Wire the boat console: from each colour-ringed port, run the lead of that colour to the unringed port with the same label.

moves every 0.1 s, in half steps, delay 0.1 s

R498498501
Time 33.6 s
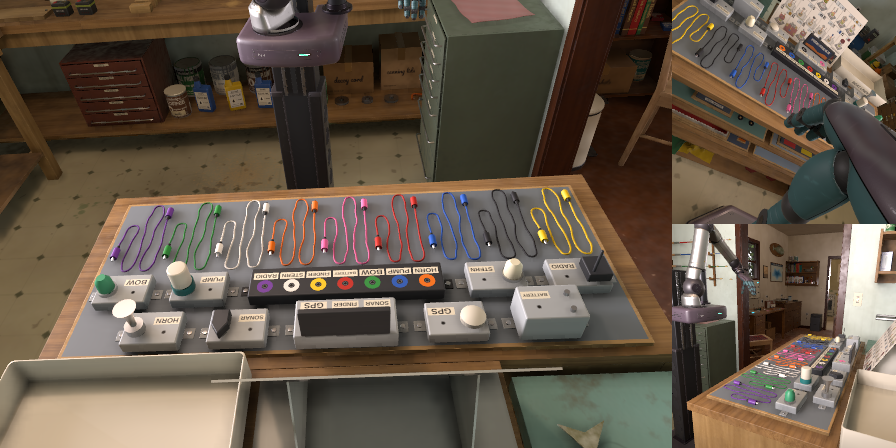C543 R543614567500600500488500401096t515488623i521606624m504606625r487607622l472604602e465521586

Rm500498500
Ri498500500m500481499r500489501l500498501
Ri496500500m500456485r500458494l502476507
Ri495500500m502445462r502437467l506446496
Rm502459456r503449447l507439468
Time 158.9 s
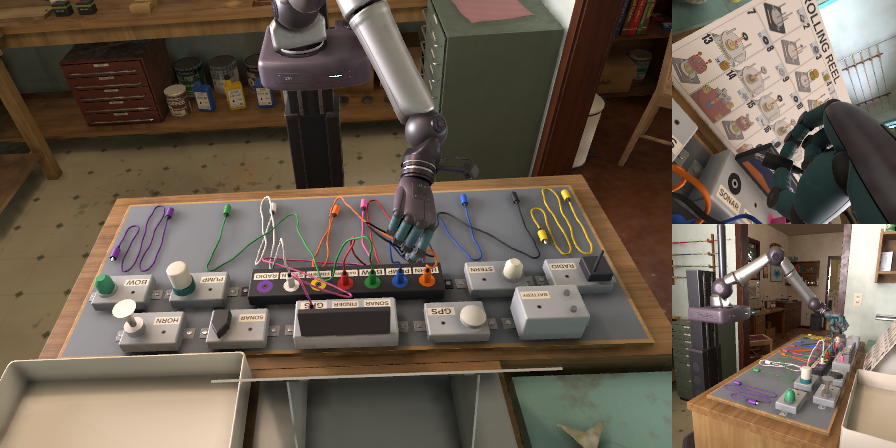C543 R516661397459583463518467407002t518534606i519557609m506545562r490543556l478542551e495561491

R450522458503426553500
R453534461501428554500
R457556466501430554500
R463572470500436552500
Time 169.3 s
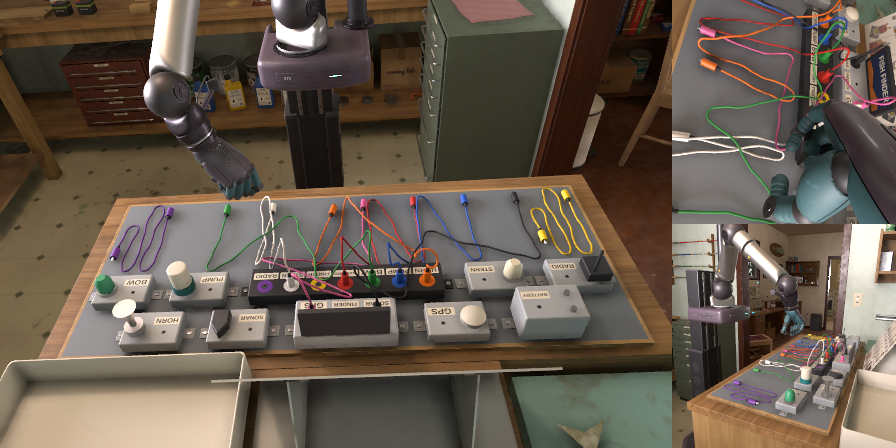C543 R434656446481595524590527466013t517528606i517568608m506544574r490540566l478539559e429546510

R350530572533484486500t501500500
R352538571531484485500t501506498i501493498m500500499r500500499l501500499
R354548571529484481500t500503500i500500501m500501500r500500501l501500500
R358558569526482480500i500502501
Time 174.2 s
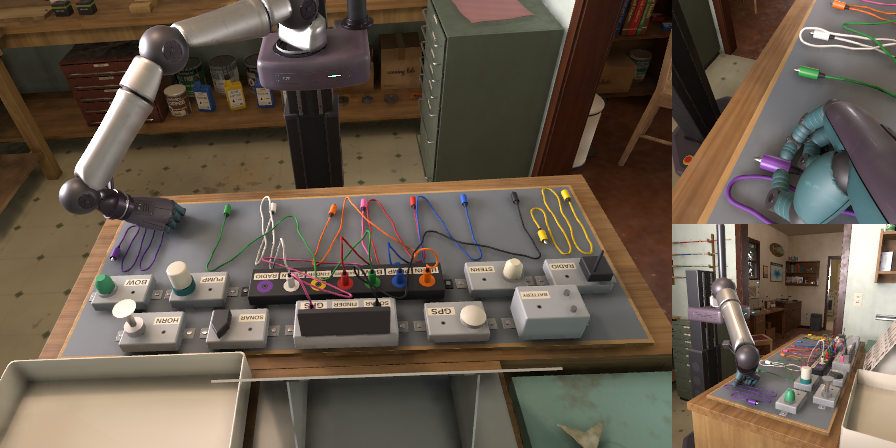C543 R383698475496585553600505499003t518532607i519556609m507544570r490540562l479539556e401605502

Rm500500497l500500498
Rm500500497r500501497l500500498
hold
Rt501514492m500501497l500501498
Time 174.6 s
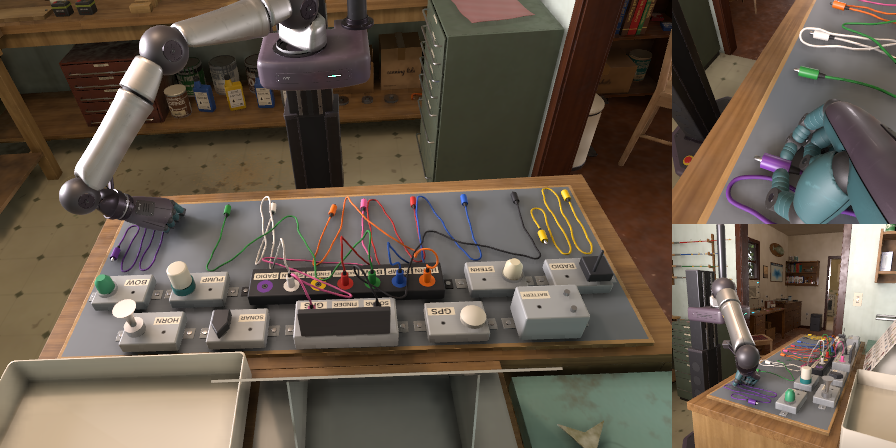C543 R383698475496585553600505499003t518533607i518556609m507544565r490541558l479540553e401605502

Rr499501499
R506486499496502502500
R510458493493504503500
R526432478479512507500i503484490r500501499l500501500
R546414459458524514500
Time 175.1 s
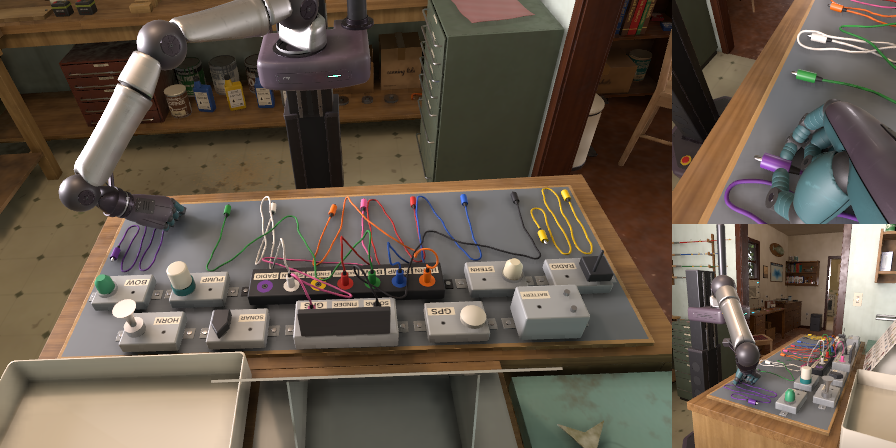C543 R384695474496586551600506497003t518533607i518556609m507545563r490542557l478541551e401603503

R569414442441538521500
R585420429432548524500e512316580
R596428420431556527500e525336579
R603434411433562526500e533362573
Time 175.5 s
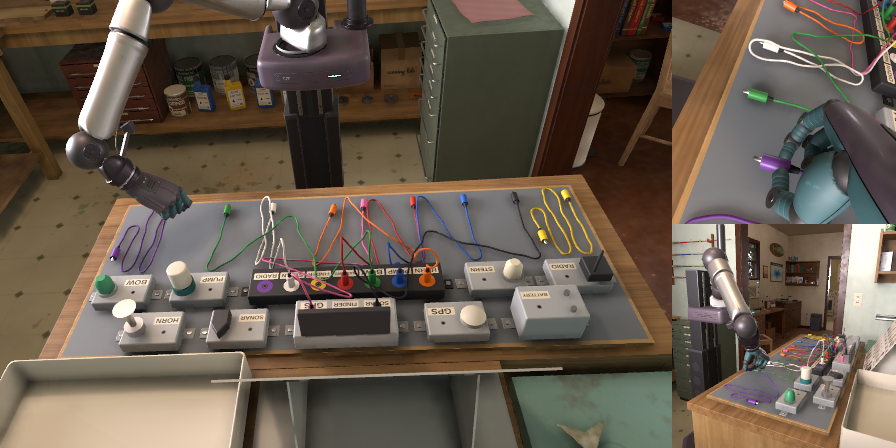C543 R394683464494597525596513475003t518533607i519556609m507545563r490543556l478542551e401576512

R609440404436566527500e538386560
R612444400440570528500
R614450400445572530500
R616454399451574532500
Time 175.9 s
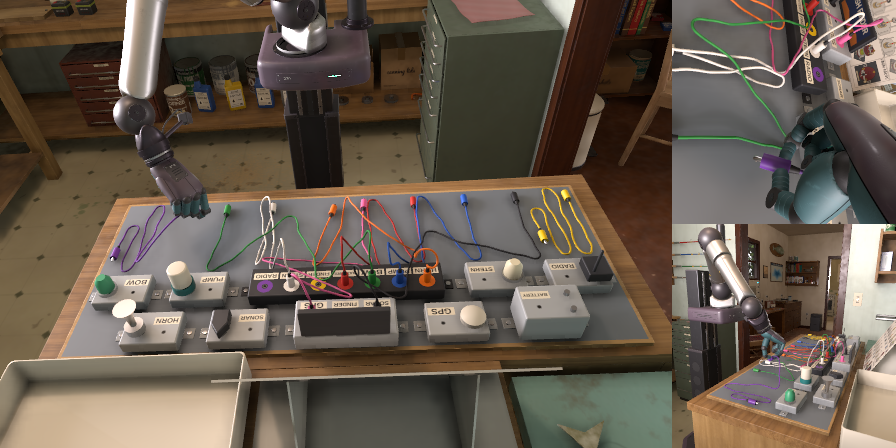C543 R411674447482598495578512439003t518533607i519556609m507545563r490543556l478542551e407556521

R616460401456574534500
R613466402461574536500e630466408
R607474404467574540500e660484384
R602482409470572543500e675508376
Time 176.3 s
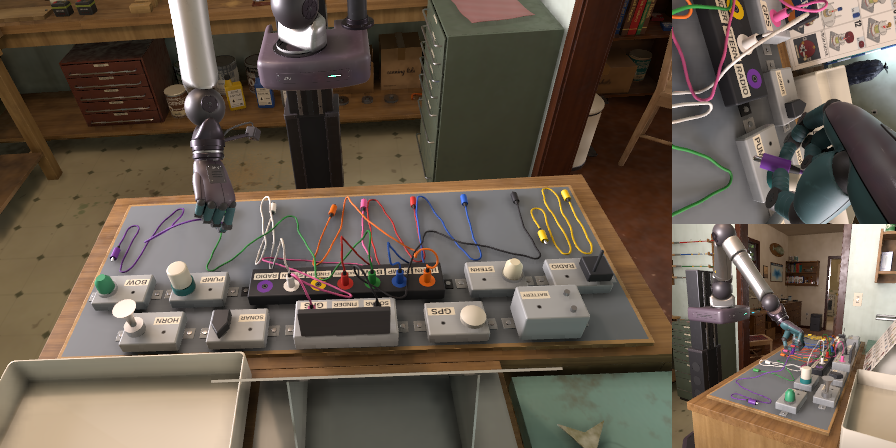C543 R427668430460590485546506411003t518533607i519556609m507545563r490543556l478542551e420548515

R596492414476572547500e675538376
R590504420483570551500e668572379
R581524431488566553500
R569552442492560553500
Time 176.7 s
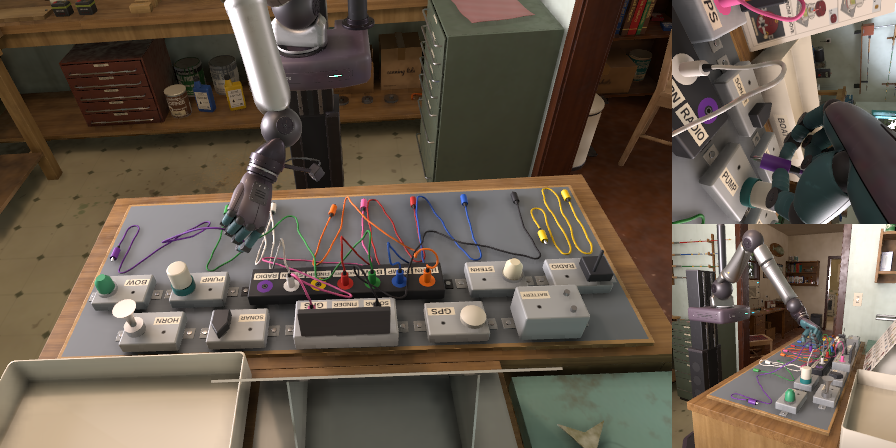C543 R440666416435576495508500400003t518533607i519556609m507545563r490543556l478542551e446551496

R552574458495548545500
R531584476496532532500
R513572490499516518500
R502546499
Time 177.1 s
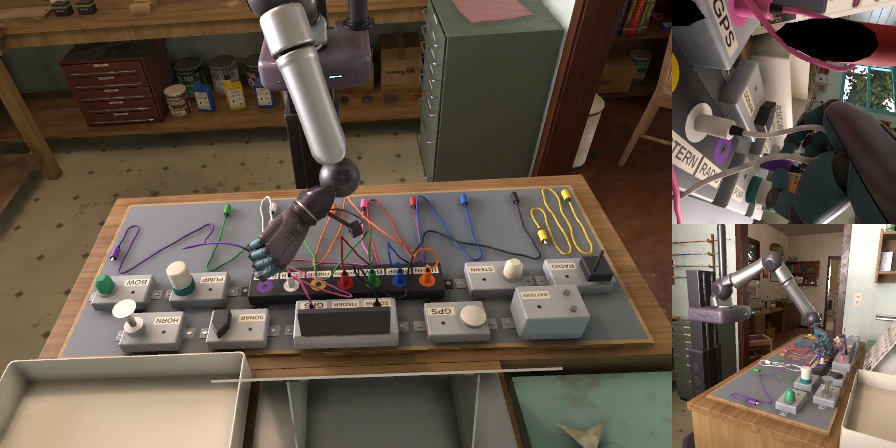C543 R448676410420559512483497402003t518533607i519556609m507545563r490543556l478542551e465572480

hold
hold
hold
hold
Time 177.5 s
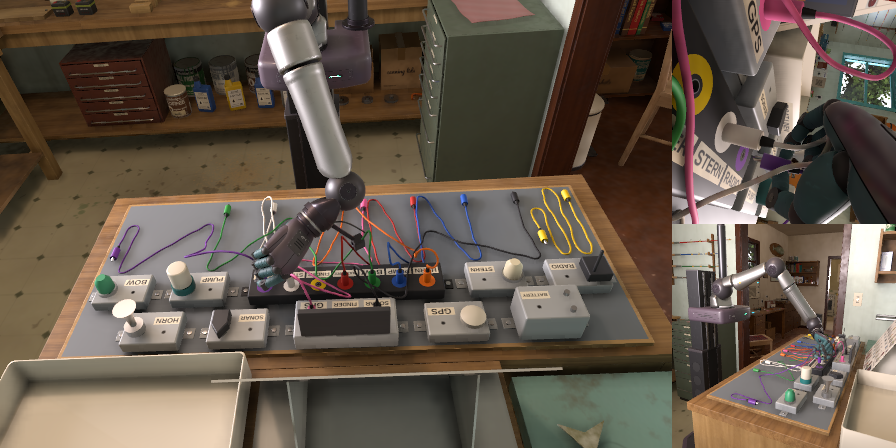C543 R448680410419557513481497402003t518533607i519556609m507545563r490543556l478542551e468578478

hold
R497500503
hold
R496502502
R494504501498500501500
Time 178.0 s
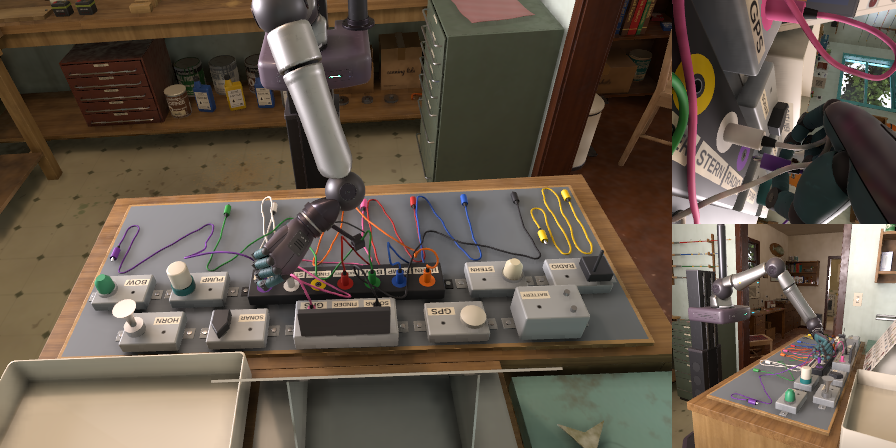C543 R448681410419557513481497402003t518533607i519556609m507545563r490543556l478542551e468578478

R492508501
R492510501
R494510502
R496508502
